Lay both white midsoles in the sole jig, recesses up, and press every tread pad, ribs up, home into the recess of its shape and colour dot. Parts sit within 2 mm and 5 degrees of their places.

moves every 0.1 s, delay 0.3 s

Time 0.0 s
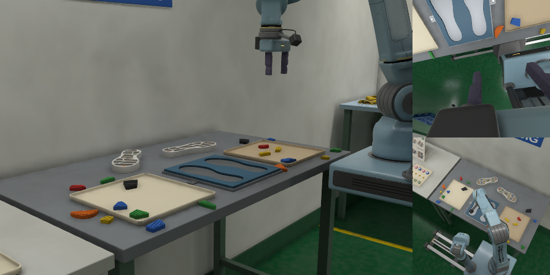C512 R546523571499600500565500576072e622445583

hold
B500503500
B500511500
B500522500
B500533500
B500542500
B500551500
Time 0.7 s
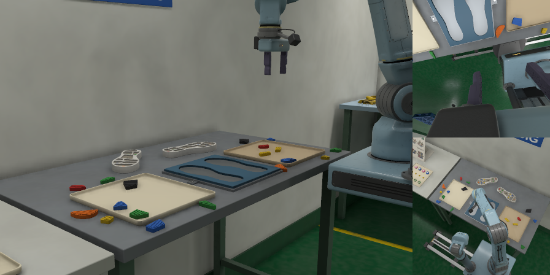C512 R544523569499600500565500576072e621445582

B500557500
B500562500
B500564500
B500565500
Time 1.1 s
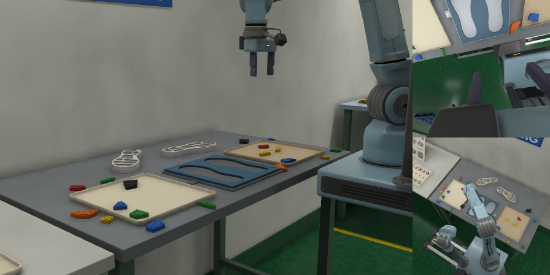C512 R531523554499600500565500576072e610445569

B500564500
B501560500
B501555500
B500548500
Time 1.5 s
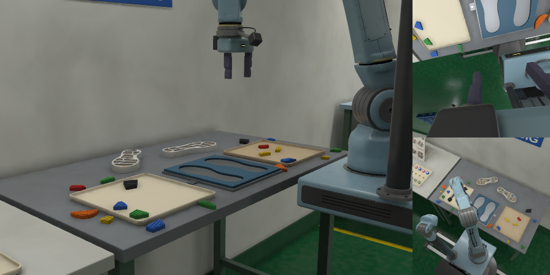C512 R513523532499600500565500576072e592445547

B499541500
B500531500
B501521500
B500510500
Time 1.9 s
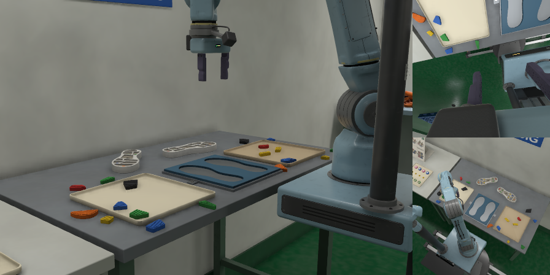C512 R498523515499600501564500576072e576445529

hold
hold
hold
hold
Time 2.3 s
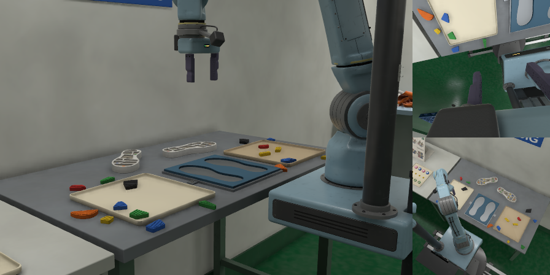C512 R493523509499600501564500576072e569445521

hold
hold
R500503500
R500508500e500508500
R500516500e500517500
